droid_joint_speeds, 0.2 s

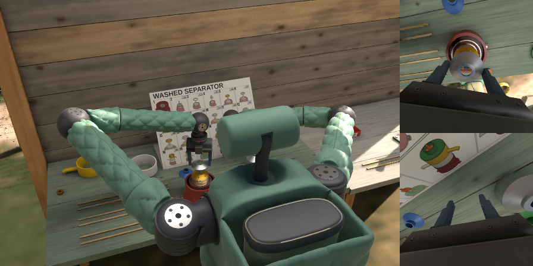R joints 86 47 -97 103 -95 80 -106, 782 -221 71, 0 1 -100, -30 -95 -1, 58. L joints 107 30 -108 121 98 -75 65, 609 0 191, 0 0 -100, -38 -92 0, 77. Torso joints 629. Base. Camera -657 407 1199, 80 -26 -54, -32 -95 -2

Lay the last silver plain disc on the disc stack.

[0.00, 0.00, 0.00, 0.00, 0.00, 0.00, 0.00, 0.48, -0.07, -0.02, -0.04, 0.00, -0.09, 0.04, 0.04, 0.40, 0.000, 0.000, 0.000, 0.00]
